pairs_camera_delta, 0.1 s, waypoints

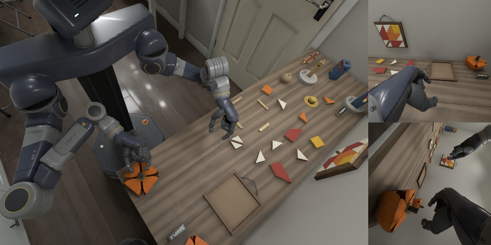R -156 160 661, 15 99 -3, 98 -15 12, 22, tips 15 21 124, 15 73 125, 7 43 74, -10 40 66, -21 39 60. L 128 40 711, -36 81 47, -85 -49 18, 24, tips 15 -21 124, 15 -75 126, 6 -44 74, -10 -40 66, -22 -39 60. Base. Camera 802, 8 -47 -88

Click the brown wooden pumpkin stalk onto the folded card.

R: position x=+0 y=+0 z=-2 rotation rx=-0.4 ry=+0.1 rz=+0.1 grip=-1 thumb thumb_x=+0 thumb_y=-1 thumb_z=+0 index index_x=+0 index_y=-1 index_z=+0 middle middle_x=+0 middle_y=+0 middle_z=+0 ring ring_x=+0 ring_y=-1 ring_z=-1 little little_x=+0 little_y=+0 little_z=+0 | L: position x=+0 y=+0 z=+0 rotation rx=-0.5 ry=-0.2 rz=+0.7 grip=+1 thumb thumb_x=+0 thumb_y=+0 thumb_z=+0 index index_x=+0 index_y=+0 index_z=+0 middle middle_x=+0 middle_y=+0 middle_z=-1 ring ring_x=+0 ring_y=+0 ring_z=+0 little little_x=+0 little_y=+0 little_z=-1 | base forward=+0 left=+0 turn_left=+0.0
